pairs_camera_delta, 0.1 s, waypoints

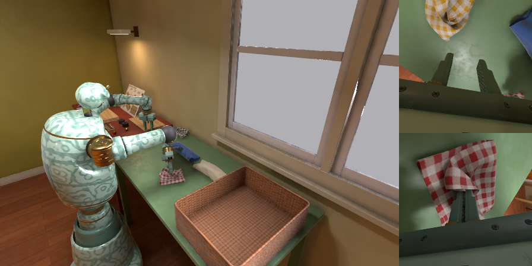R -177 243 1343, 19 95 -24, 20 -28 -94, 2. L -373 -32 1575, -1 90 44, 96 13 -26, 42. Base. Camera 819, 0 -90 -43

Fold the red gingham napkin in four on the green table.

R: position x=+3 y=-4 z=-14 rotation rx=+0.2 ry=+0.0 rz=-0.1 grip=+40 | L: position x=+0 y=+0 z=-1 rotation rx=-0.1 ry=+0.4 rz=+0.1 | base forward=+0 left=+0 turn_left=+0.0
